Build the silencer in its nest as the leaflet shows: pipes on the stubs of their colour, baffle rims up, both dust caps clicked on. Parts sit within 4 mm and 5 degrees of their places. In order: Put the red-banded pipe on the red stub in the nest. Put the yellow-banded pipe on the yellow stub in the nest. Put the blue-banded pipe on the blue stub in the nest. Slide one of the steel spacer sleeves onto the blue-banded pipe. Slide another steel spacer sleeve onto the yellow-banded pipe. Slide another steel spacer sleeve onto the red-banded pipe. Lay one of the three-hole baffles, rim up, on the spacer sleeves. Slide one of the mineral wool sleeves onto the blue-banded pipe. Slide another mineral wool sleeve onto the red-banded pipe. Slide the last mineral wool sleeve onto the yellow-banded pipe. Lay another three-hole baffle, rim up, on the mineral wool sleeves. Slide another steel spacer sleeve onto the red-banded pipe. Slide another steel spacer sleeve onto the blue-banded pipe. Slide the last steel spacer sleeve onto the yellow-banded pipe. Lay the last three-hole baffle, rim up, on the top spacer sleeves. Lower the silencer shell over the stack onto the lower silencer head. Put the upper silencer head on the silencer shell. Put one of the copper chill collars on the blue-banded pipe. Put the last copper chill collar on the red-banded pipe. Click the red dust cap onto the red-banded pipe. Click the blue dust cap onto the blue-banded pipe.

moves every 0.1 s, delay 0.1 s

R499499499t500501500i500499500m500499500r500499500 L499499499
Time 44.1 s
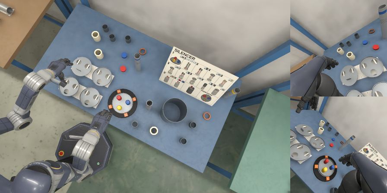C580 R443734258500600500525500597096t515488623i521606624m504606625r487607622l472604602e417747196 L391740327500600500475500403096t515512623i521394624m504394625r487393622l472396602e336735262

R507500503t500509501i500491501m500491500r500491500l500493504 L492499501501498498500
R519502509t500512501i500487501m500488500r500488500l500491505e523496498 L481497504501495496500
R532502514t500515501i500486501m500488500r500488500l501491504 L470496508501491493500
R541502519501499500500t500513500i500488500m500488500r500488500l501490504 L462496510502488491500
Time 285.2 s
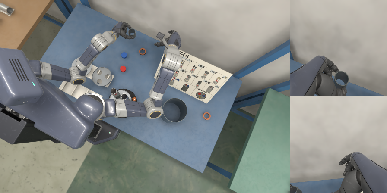C580 R523709364456576548574500568058t515497624i515596626m506544574r490540566l479539560e510732277 L480736387570571509513500401022t514480624i515429625m507455563r490457556l478459551e398757328

hold
hold
hold
B494500500
B484500500
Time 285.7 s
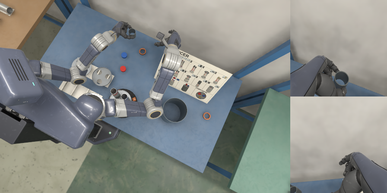C580 R523709364456576548574500568058t515497624i515596626m506544574r490540566l479539560e510732277 L480736387570571509513500401022t514480624i515429625m507455563r490457556l478459551e399756328

B473499500
B463499500
B454500500
B447500499
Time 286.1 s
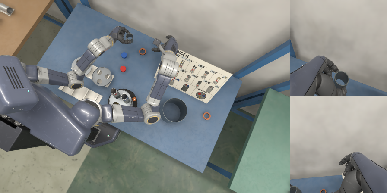C580 R518709354456577547574500568058t515497624i515596626m506544574r490540566l479539560e505732266 L475736377570571509513500401022t514480624i515429625m507455563r490457556l478459551e394756318

B441499499
B437499500
B436499500
Lt503483496 B436499500
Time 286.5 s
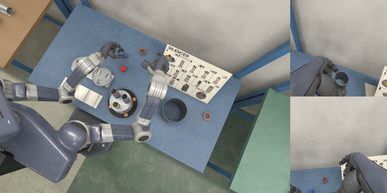C580 R507709331456576548574500568058t515497624i515596626m506544574r490540566l479539560e493732243 L464736354570571509513500401022t514480624i515429625m507455563r490457556l478459551e383756295

B438500500
B442500500
B447499500
B455499500
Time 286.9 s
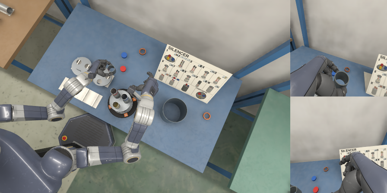C580 R494709306457576548574500567058t515497624i515596626m506544574r490540566l479539560e480732219 L451735329570571509513501401022t515479624i515429625m507455563r490457556l478459551e370756271

B464500500
B474500499
B484500500
hold
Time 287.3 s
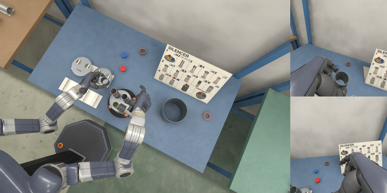C580 R486708290457576548574500567058t515497624i515596626m506544574r490540566l479539560e473732204 L443735313570571509513501401022t515479624i515429625m507455563r490457556l478459551e362756256

hold
hold
hold
hold
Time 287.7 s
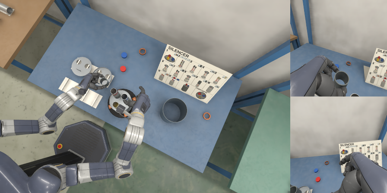C580 R486709291456577547574500567058t515497624i515596626m506544574r490540566l479539560e472732203 L443736314570571509513500401022t515479624i515429625m507455563r490457556l478459551e362756255

hold
hold
hold
hold
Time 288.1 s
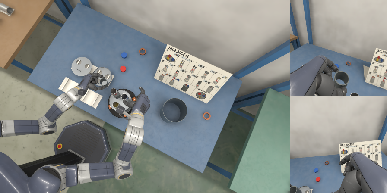C580 R485709290457576548574500567058t515497624i515596626m506544574r490540566l479539560e472732203 L443735312570571509513500401022t515479624i515429625m507455563r490457556l478459551e362756254

Lt501484497
L500497496
L504493487500499500500
L509491476500498500500
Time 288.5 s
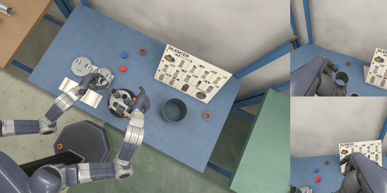C580 R486709290457576548574500568058t515497624i515596626m506544574r490540566l479539560e472732203 L443735312570571509513500401023t515480624i515429625m507455563r490457556l478459551e362756254

L515495464500497500500
L518503457500496500500
L518511456500496500500
L516520461500497500500
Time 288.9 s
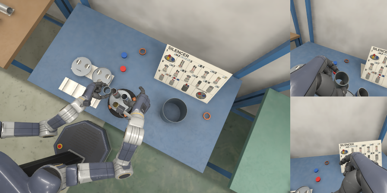C580 R486709290457576548574500567058t515497624i515596626m506544574r490540566l479539560e472732203 L449734298569571512517500402023t515480624i515429625m507455563r490457556l478459551e365754249

L510531473500498500500
L505536485
L501530494
L499519498500500499500
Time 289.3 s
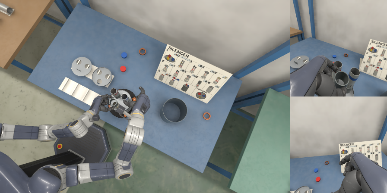C580 R486709290457576548574500567058t515497624i515596626m506544574r490540566l479539560e472732203 L455747286569571515521501402023t515480624i515429625m507455563r490457556l478459551e361757244

L498508499
hold
hold
hold
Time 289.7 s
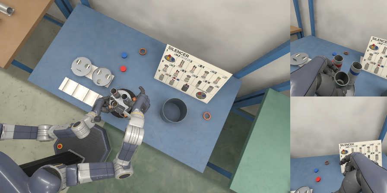C580 R486709290457576548574500567058t515497624i515596626m506544574r490540566l479539560e472732203 L455752285569571515521500402023t515480624i515429625m507455563r490457556l478459551e359759244

L499501501
L498504501
L498506501499500500500
L498508500
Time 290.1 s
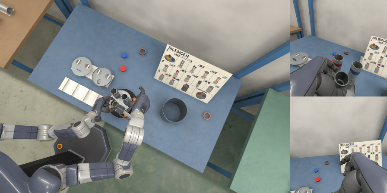C580 R486709290457576548574500567058t515497624i515596626m506544574r490540566l479539560e472732203 L455754286569571515521500402023t515480624i515429625m507455563r490457556l478459551e359760244

L498515500
L498521499
L499525500
L499527500
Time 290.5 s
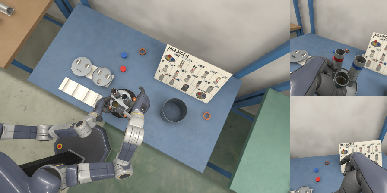C580 R486709290457576548574500567058t515497624i515596626m506544574r490540566l479539560e472732203 L455762286569571514521500402023t515480624i515429625m507455563r490457556l478459551e356762244

L498525500
L498521499
L499515499
L499510500
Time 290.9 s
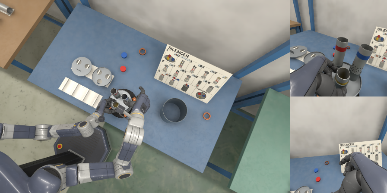C580 R486709290457576548574500567058t515497624i515596626m506544574r490540566l479539560e472732203 L455772286569571514521500402023t515480624i515429625m507455563r490457556l478459551e352764244

L498504500
hold
hold
hold
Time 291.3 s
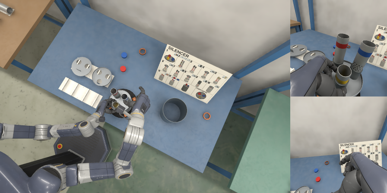C580 R486709290457576548574500567058t515497624i515596626m506544574r490540566l479539560e472732203 L455774286569571514521500402023t515480624i515429625m507455563r490457556l478459551e351765245

L499499499t501491499i501509499
Lt500501500i500501500
Lt500501500i500499500
Lt500503500i500497500
Lt500503500i500496500
Lt500507500i500492500m500501503r500501502l500501501
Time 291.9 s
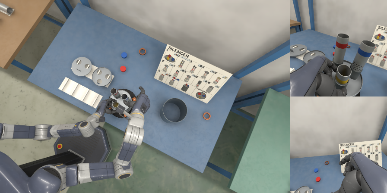C580 R486709290457576548574500567058t515497624i515596626m506544574r490540566l479539560e472732203 L455774286569571514521500402027t515483624i515426626m507455563r490457556l478459551e351765244

Lt500505500i500493500m500501507r500502506l501502505
Lm500502507r500501505l500501504
Lm500500506r500501503l500501503
Lm500500505r500500502l500501504
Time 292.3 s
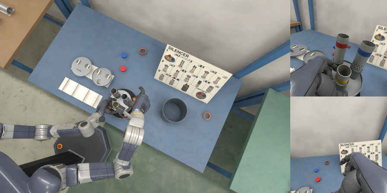C580 R486709290457576548574500567058t515497624i515596626m506544574r490540566l479539560e472732203 L455774286569571514521500402035t515488624i515419626m507457570r490459561l478460555e351765244

Lr500500502
Lr500500502l501500504
Lr500500502l501500502
Lr500500502
Lr500500502
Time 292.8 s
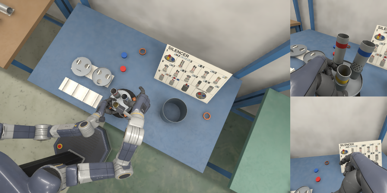C580 R486709290457576548574500567058t515497624i515596626m506544574r490540566l479539560e472732203 L455774286569571514521500402035t515488624i515419626m507457574r490459564l479461559e351765244

R493504500500501500500t500502500 L493496499t500508500i500491500
R482512502499503499500t500507501i500495501m500500499r500500499l500500499 L483491497t500511500i500489500r500500501
R471521504498505499500t500504500i500498500m500499500r500500501 L474484494
R463527506498506499500t500504500i500498500m500499500r499500500 L470476493
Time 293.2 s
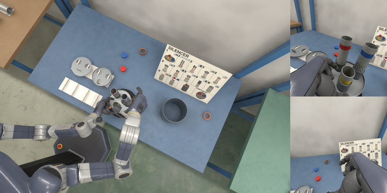C580 R481713291459577548576500565053t515501625i515593626m506544574r490540565l479539559e471735203 L451772285569571514521500402048t514496625i515410626m507457574r490459565l479461560e349766244

R460531506498507498500t500508500i500494500m500500498r500500498l500501498 L471473497501502500500
R459533506497507498500t501500500i500502500m500501500r500499500l500500501e485523501 L476473503501506501500
R460531506497507499500t500497500i500501499r500500501l500500501e486519502 L480483511501510502500
R462529504497506499500i500502499e485518504 L483499518501513503500
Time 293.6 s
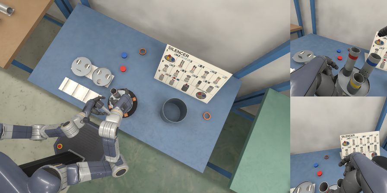C580 R464727294466580549583501556048t515505625i515592626m506544573r490540565l479539559e464746203 L439761285570571511514501401052t514499624i515408626m507457574r490459566l479461560e343769244

R467524502498505499500m500500501e487515504 L485510522501516503500
R474517500499504499500 L485513522502517502500
R484509499499502499500 L485513521502516502500
R493503499 L486514521502516503500
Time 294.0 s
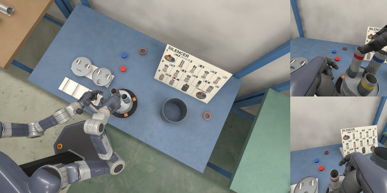C580 R451737295470581550587501550051t515502625i515592625m506544574r490540566l478539560e459753204 L433765294567574496490503401052t514499624i515408626m507457574r490459566l479461560e335773248

L486514522502516503500
L486514522502516502500
L486514521501516502500
L487512519501515502500
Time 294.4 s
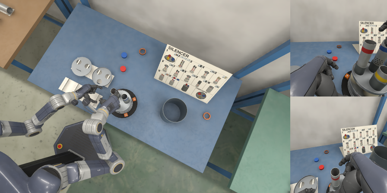C580 R451737295471582550587501550051t515502625i515592625m506544574r490540566l478539560e458753205 L427772303561577482466505406052t514499624i515408626m507457574r490459566l479461560e329775251

L489509516502512502500
L492507511501509502500
L495504506501506501500
L497501502
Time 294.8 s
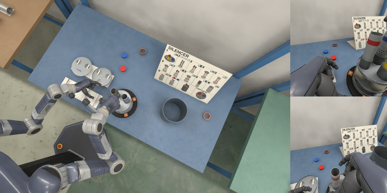C580 R451737295471582550587501550051t515502625i515592625m506544574r490540566l478539560e458753205 L423776309555579473450505413052t514499624i515408626m507457574r490459566l479461560e329774254

hold
hold
B503500500
B513500500
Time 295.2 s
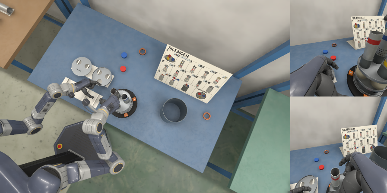C580 R451737295471582550587501550051t515502625i515592625m506544574r490540566l478539560e458753205 L423776310554579473450505414052t514499624i515408626m507457574r490459566l479461560e329774255

B527499500
B538499500
B543499499
B543500499
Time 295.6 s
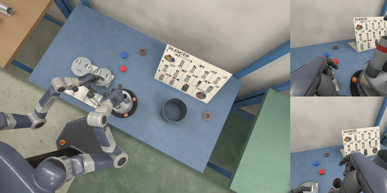C580 R457737306471582550587501550052t515502625i515592625m506544574r490540566l478539560e463753214 L429776321555579473450505414052t514499624i515408626m507457574r490459566l479461560e334774264

B537500500
B526499500
B513499500
hold
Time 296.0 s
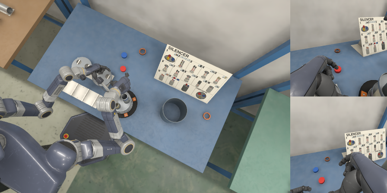C580 R465738319471582549587501550052t515502625i515592625m506544574r490540566l478539560e471753228 L436777334554579473449505414052t514499624i515408626m507457574r490459566l479461560e342774278

hold
hold
hold
hold
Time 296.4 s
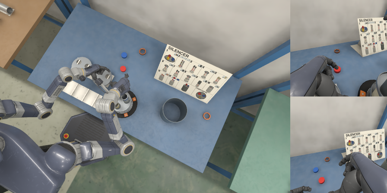C580 R464737318471582550587500550052t515502625i515592625m506544574r490540566l478539560e471753228 L436776333554579473449505414052t514499624i515408626m507457574r490459566l479461560e342774279

hold
hold
hold
hold
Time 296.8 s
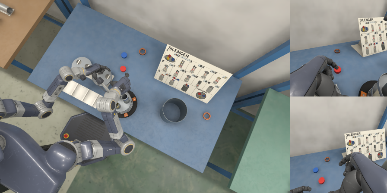C580 R464737319471582550587501550052t515502625i515592625m506544574r490540566l478539560e471753229 L436776334554579473449505414052t514499624i515408626m507457574r490459566l479461560e343774279

R485503511499502499500 L493503508500503500500
R470508521498504499500 L487507517500507501500
R459511522498506499500 L484511521501511502500
R453513516497507498500e493495536 L485513521502514503500
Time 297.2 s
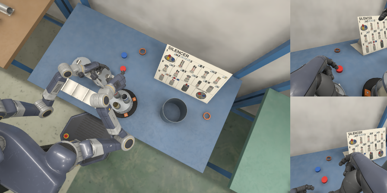C580 R456740324474583549589501546052t515502625i515592625m506544574r490540566l478539560e471752235 L433778338551580469443505418052t514499624i515408626m507457574r490459566l479461560e343774280

R451516507497508498500e489497534 L486513520502516502500
R454521501498508498500e484503528 L486513520502517502500
R463531498498506499500e482511512 L486514520502516503500
R473541496498504499500e483518495 L487514521502516503500
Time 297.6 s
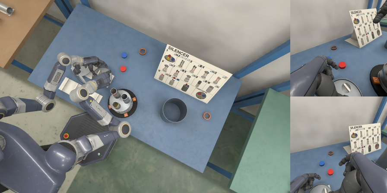C580 R436749328482585549593500536052t515502625i515592625m506544574r490540566l478539560e466752249 L426785347539583460425504434052t514499624i515408626m507457574r490459566l479461560e347771289

R484547496499502500500e485522480 L487514521502516503500
R492549497499501500500e488521472 L487513520502516503500
R495550497e488518470 L488513518502515503500
R495550497500501500500e488516471 L489512517502514503500
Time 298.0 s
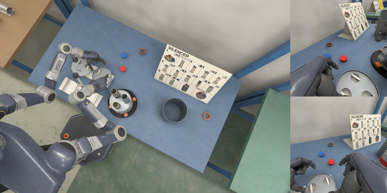C580 R430770327484586548595500532052t515502625i515592625m506544574r490540566l478539560e459761242 L420792357525585454411502455052t514499624i515408626m507457574r490459566l479461560e350766301

R495548498e490512476 L492509513501511502500
R496544498e492509481 L494505508501507501500
R497534498e494506487 L496502504
R498523498e496503493
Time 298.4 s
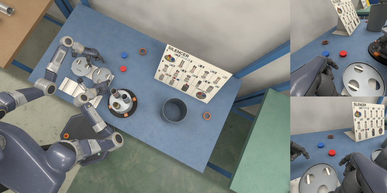C580 R428791326484586548595500532052t515502625i515592625m506544574r490540566l478539560e454767231 L417796362516587453405500469052t514499624i515408626m507457574r490459566l479461560e352759310

R499512498 L500499499500500500500
hold
hold
hold
hold
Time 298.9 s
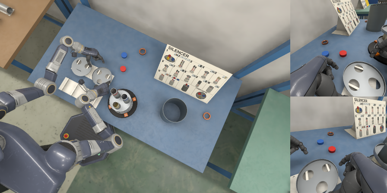C580 R428795326484586548595500532052t515502625i515592625m506544574r490540566l478539560e453767229 L417795362516587452405500469052t514499624i515408626m507457574r490459566l479461560e352759311

hold
R500499499
hold
R500500499
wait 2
R500508499500501500500 L501508496
R501517499 L502516494
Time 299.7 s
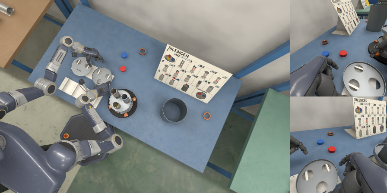C580 R428796326484586548595500531052t515502625i515592625m506544574r490540566l478539560e453767229 L417796362516587453405500469052t514499624i515408626m507457574r490459566l479461560e352759311

R500520499 L501519495
R500518499 L500519497500501500500
R500515499e500499500 L500516498
R499511499 L500511499
